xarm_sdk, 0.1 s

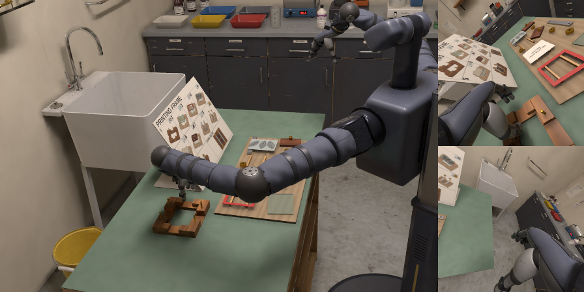R 537 -247 293, 0 0 -100, 100 0 0, 96, tips 15 -12 123, 21 106 124, 4 106 125, -13 107 122, -28 104 102. L 485 523 67, 0 0 -100, -56 83 0, 52, tips 15 -13 124, 24 -80 126, 6 -80 125, -9 -40 66, -22 -40 59. Base. Camera -607 1228 966, 68 -54 -50, -65 -75 -8
right.set_servo_cartesian([537.3, -246.6, 293.1, -180.0, 0.0, 90.0])
right.set_gripper_position(850)
right.move_thumb(14.9, -12.0, 123.1)
right.move_index(21.1, 105.6, 124.2)
right.move_middle(3.9, 106.3, 125.3)
right.move_ring(-12.5, 106.7, 121.6)
right.move_little(-28.1, 104.3, 102.2)
left.set_servo_cartesian([484.7, 522.7, 67.3, -179.8, 0.0, -146.3])
left.set_gripper_position(462)
left.move_thumb(15.0, -13.2, 124.4)
left.move_index(23.9, -80.5, 125.7)
left.move_middle(5.9, -80.4, 125.4)
left.move_ring(-9.5, -40.1, 66.1)
left.move_little(-21.5, -39.5, 59.2)
base.move(0.0, 0.0, 0.0)

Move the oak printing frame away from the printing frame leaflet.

right.set_servo_cartesian([537.5, -246.6, 293.0, -180.0, 0.0, 90.0])
left.set_servo_cartesian([485.0, 523.2, 62.7, -179.8, 0.0, -146.3])
left.set_gripper_position(464)
left.move_thumb(14.3, -13.4, 124.3)
left.move_index(23.8, -80.7, 125.7)
left.move_middle(5.9, -80.3, 125.3)
left.move_ring(-9.4, -40.1, 66.0)
left.move_little(-21.4, -39.6, 59.2)
